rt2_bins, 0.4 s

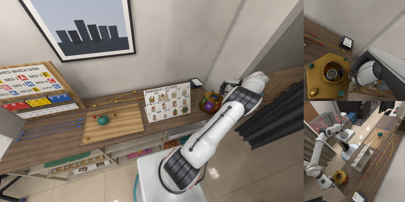R 499 -664 952, 2 0 -100, 97 -26 2, 3, tips 27 56 176, 28 85 177, 5 77 177, -14 59 88, -30 58 79. Base. Head -15 48. Camera 17 133 1597, 65 -17 -74, -26 -97 0

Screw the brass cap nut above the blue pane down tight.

0 128 128 128 128 128 128 228 127 110 132 132 138 130 124 138 131 128 128 128 128 128 128 128 128 128 128 128
